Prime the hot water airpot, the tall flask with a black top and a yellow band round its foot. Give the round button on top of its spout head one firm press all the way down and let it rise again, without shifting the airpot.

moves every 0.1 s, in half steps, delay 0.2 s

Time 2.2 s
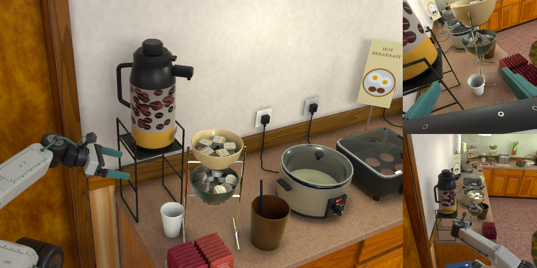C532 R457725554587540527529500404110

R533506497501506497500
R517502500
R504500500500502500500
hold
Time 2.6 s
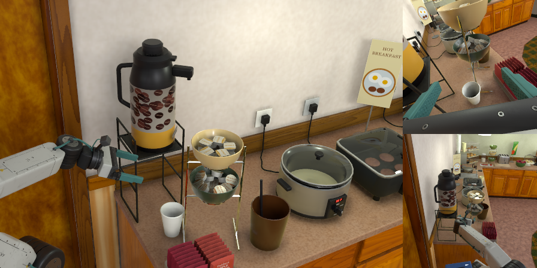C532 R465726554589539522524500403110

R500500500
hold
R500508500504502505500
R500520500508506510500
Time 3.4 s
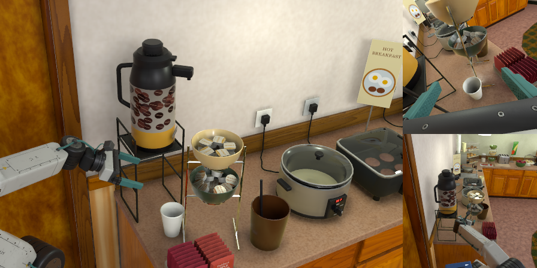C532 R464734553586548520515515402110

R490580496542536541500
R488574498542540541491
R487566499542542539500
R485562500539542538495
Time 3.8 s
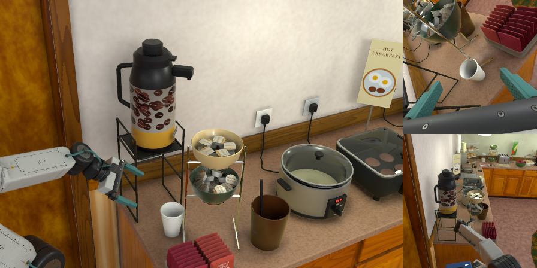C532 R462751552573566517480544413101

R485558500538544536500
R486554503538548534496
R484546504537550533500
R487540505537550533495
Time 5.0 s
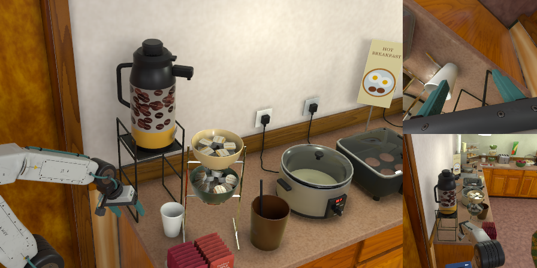C532 R455777557534591524410524535074

R503512512528558527500
R504510511528558527496
R506508510528558527500
R509506511528558527495
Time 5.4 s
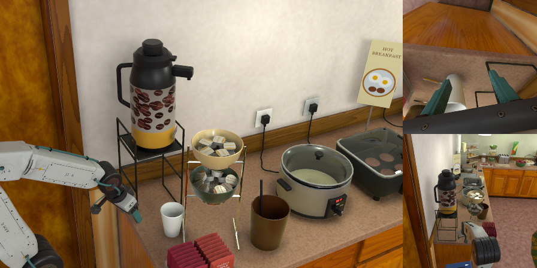C532 R456780559527591531432495573065

R512504513528558526500
R515500509528558526496
R516498508526558528500
R519496510526558528500
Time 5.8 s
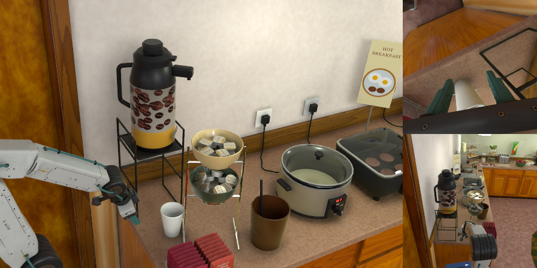C532 R458781562524589539475467591056

R522494511528558527500
R525492507528558527500
R528490506528556527500
R529488503528556527500
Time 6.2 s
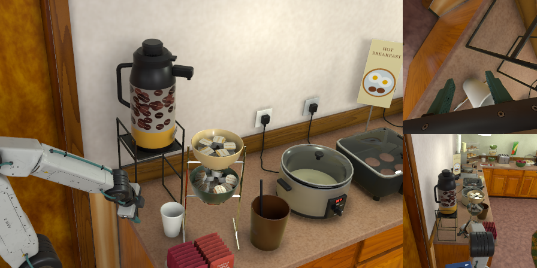C532 R463780564524585547524448582056

R531488502528556527500
R533486502529556529500
R537482500531556528500
R538482498531556528500
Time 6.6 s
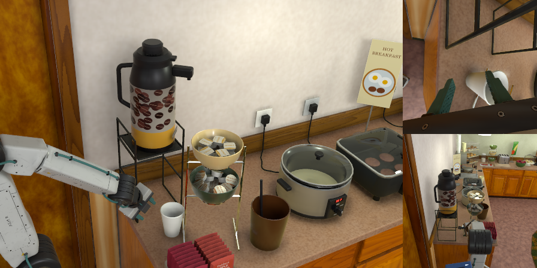C532 R470777564528579554566443549056

R539482495531556528500
R541478494533554528500
R542476492535554527500
R544476491535554527500
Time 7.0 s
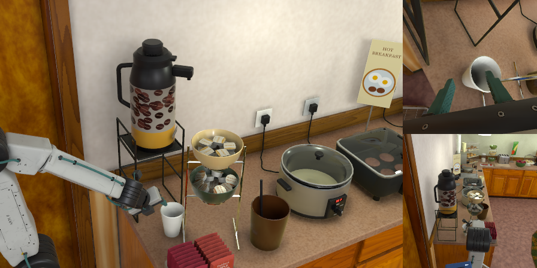C532 R479773563536572559589455502056

R545474488537552528500
R545472484537552528500
R541474484533544523500
R535478486528536517500
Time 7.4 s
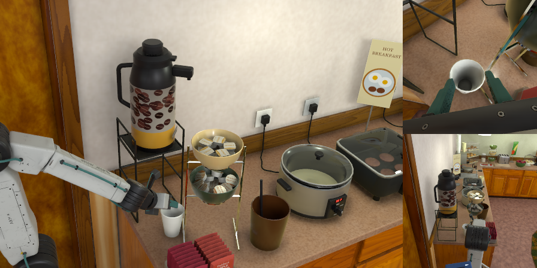C532 R489767561545564562588481456056

R526484490520526513500
R516488491515516509500
R509494494508510503500
hold
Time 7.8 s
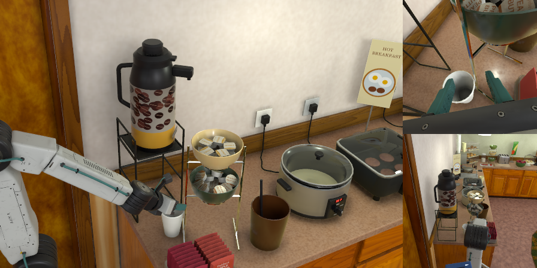C532 R495763558551559562577499437056

hold
R505504507
R510510513500500500494
R517518521
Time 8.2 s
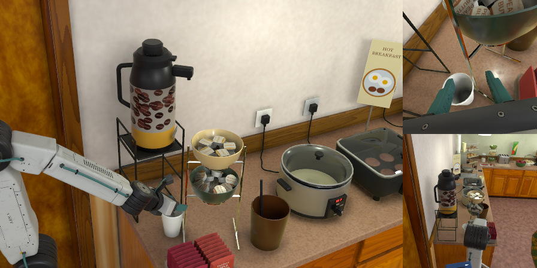C532 R496764558553559562576500435056

R523526525500498500484
R526528528
R525526529500500500460
R520520522500500500460
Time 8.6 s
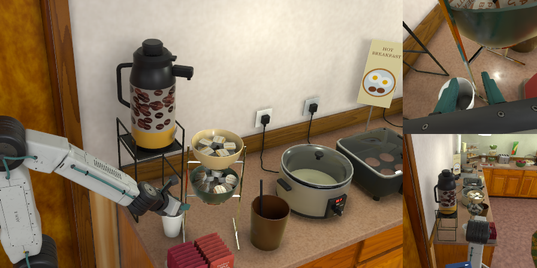C532 R500769564552559562577500436040

R512514514
R507514508
R506514504
hold
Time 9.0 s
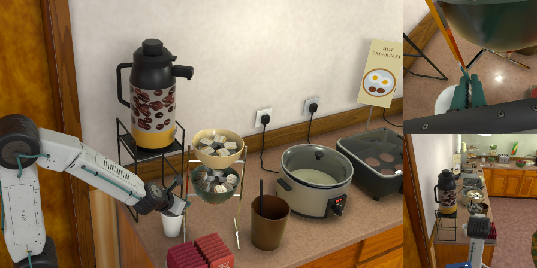C532 R503770567552558563577500436007

hold
hold
R508514499498498501500
R511514496498496501500
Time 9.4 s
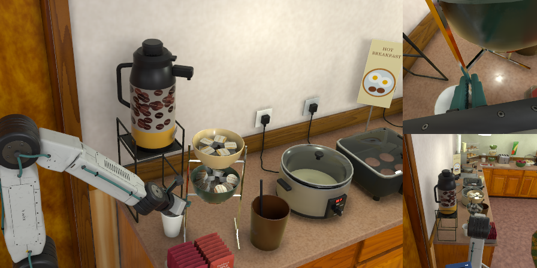C532 R503770567552558563577501436007

R514514492
R515514490496498501500
R513514490496496501500
R511514491
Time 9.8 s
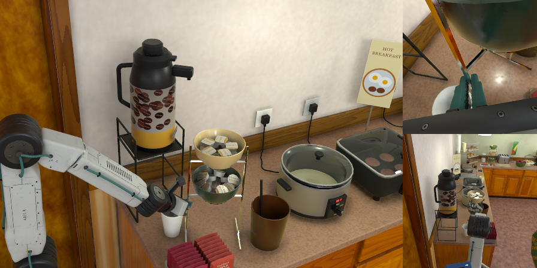C532 R505770566550558565579501439007

R509514490496498501500
R511514489496496501500
R513514488
R513514488496498501500
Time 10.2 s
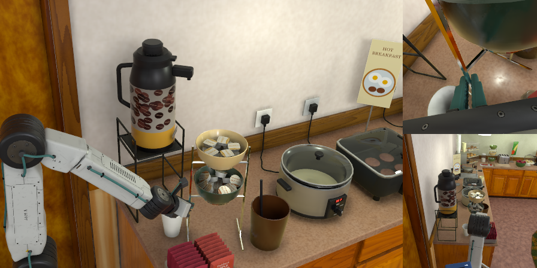C532 R506770564547558567581501442007

R511514489496498501500
R510514492496496501500
R510514492
R513514488496498501500
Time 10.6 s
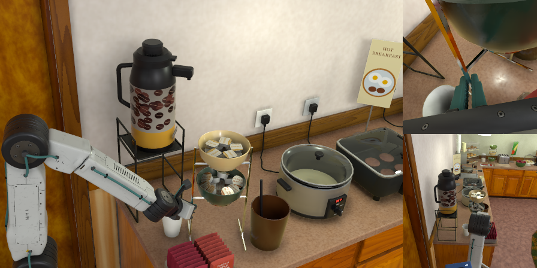C532 R508770563545558568583501444007

R511514489496496501500
R513514488
R510512492496500500500
hold
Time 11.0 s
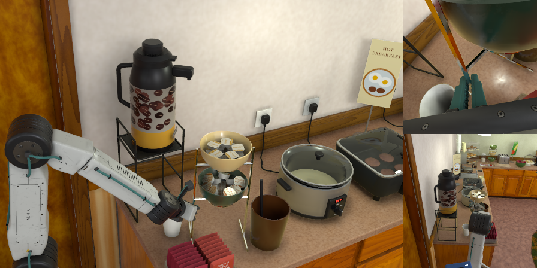C532 R510770561543558569585501447007

hold
R503510497496500501537
R503508497
R503506497
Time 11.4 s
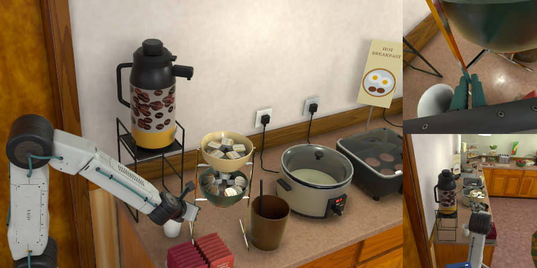C532 R510770561543558570585501447007

R501500497
R493492494
R491490489
R484486481494500502500
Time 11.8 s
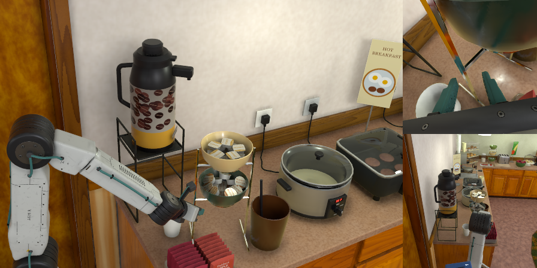C532 R510770560543559569585500447044

R475482476490500506523
R468484479485498510500
R464490485481496512540
R458496493476494514540
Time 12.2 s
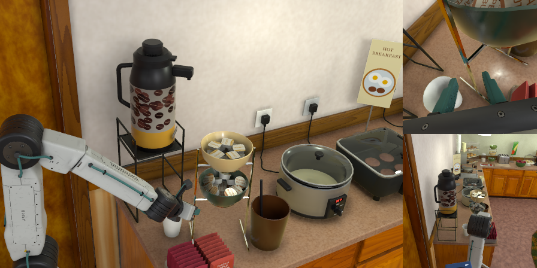C532 R505767556540565564585500448044

R457502500471494518540
R458506508466494518534
R461512516466494518500
R466516522468494517500
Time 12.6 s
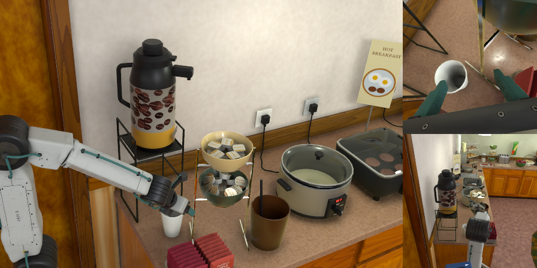C532 R495767556528582550587500451084

R472520526472494516500
R481520527475496512500
R487522527478498511500
R493520525486498508500
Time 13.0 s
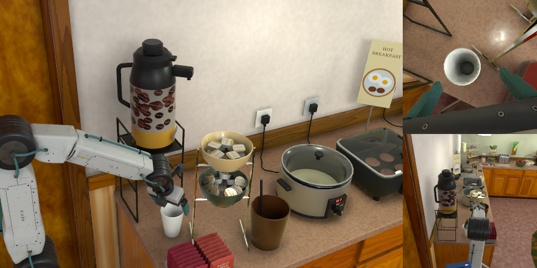C532 R489771561517593532589499455104

R495516519493498505500
R497510510497500503500
R499502503498500501500
hold
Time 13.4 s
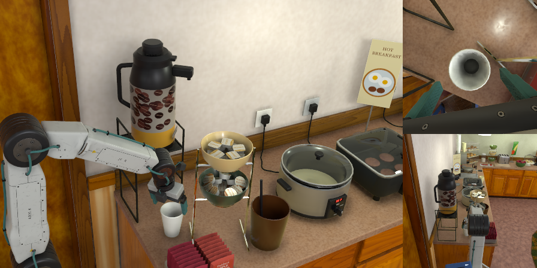C532 R488775565512596525590500456104

hold
R501508502500500500497
R504518505
R506532510
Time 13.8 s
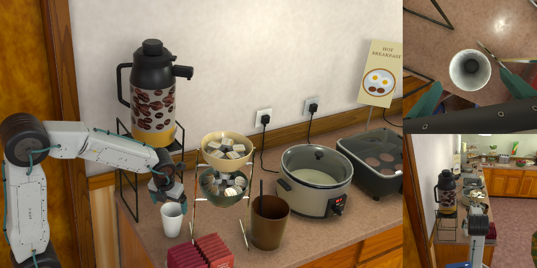C532 R488775565512596524590500456104

R507542512
R505546513
R504542511500500500497
R506532509
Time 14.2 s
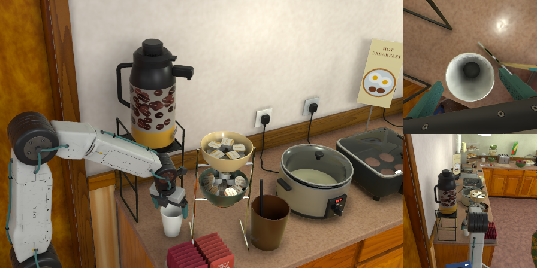C532 R489784568512596524590500456101

R504522505502500499497
R501512502
R500504500500500500497
hold
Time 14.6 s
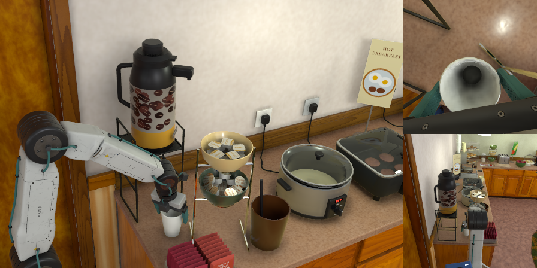C532 R490789569512596525590500456095

R500498500500500500497
hold
R500500500500500500497
hold
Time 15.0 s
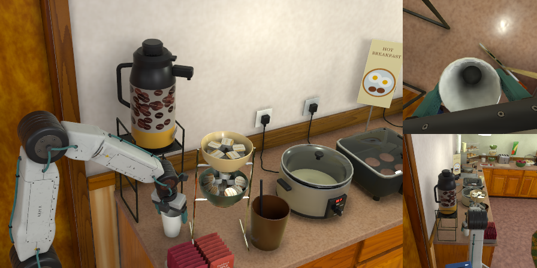C532 R490789569512596525590500456089

R500500500500500500497
hold
R500500500500500500497
hold
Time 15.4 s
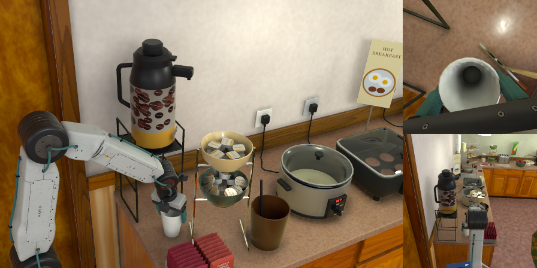C532 R490789569512596525590500456083

R500500500500500500497
hold
hold
R500490500500500500497
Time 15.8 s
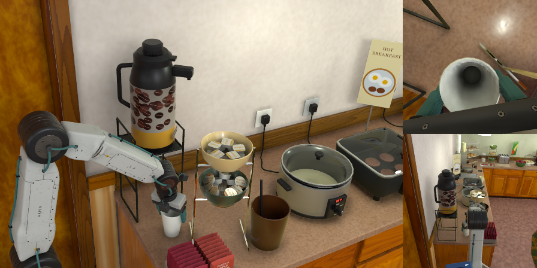C532 R490789569512596525590500456080

R500482500
R501478502
R503478507498498501497
R507484517494494502500
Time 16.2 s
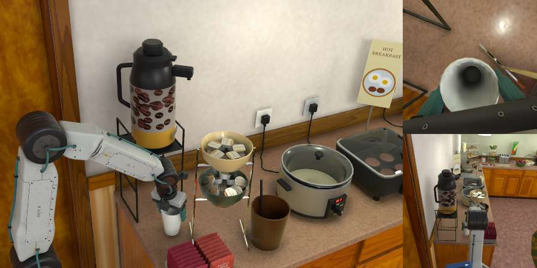C532 R490786569512596525590500456078

R510496526493490503500
R519502536491486504497
R525500542489482504500
R529500544489478504500
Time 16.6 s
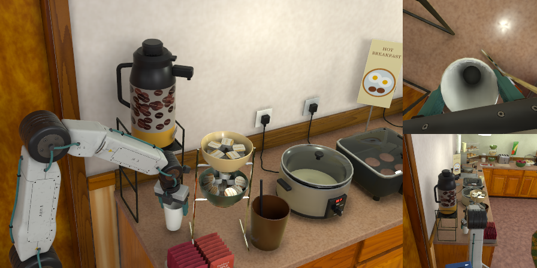C532 R493784575509598520593499462076

R531500544489474504497
R528502538490470502500
R527500534492468501500
R526500528494468500497
